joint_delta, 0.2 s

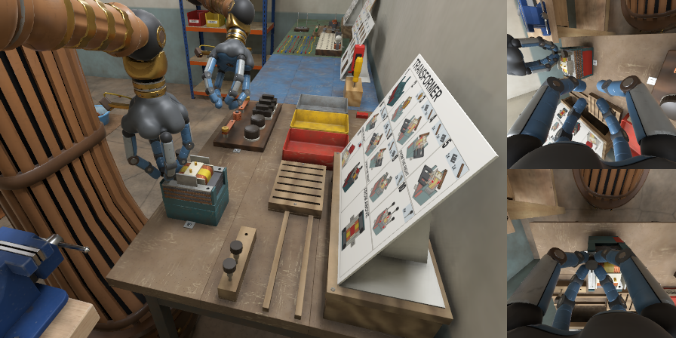R joints 40 89 -117 136 70 -73 49, 416 -110 149, -2 0 -100, 64 77 -2, 22, tips 0 -21 179, 21 0 179, 0 20 178, -20 -1 179. L joints 89 71 -112 134 92 -54 -2, 442 173 205, 6 -70 -71, -75 44 -50, 35, tips 0 28 179, 27 0 179, 0 -28 179, -28 0 178. Torso joints 470. Base. Camera 788 -573 542, -27 77 -58, 95 32 0

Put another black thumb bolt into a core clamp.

R500499499500499500500506t500497500i503500500m500503500r497500500 L500500500500500500500501t500500500i501500500m500500500r500500500 B500500500
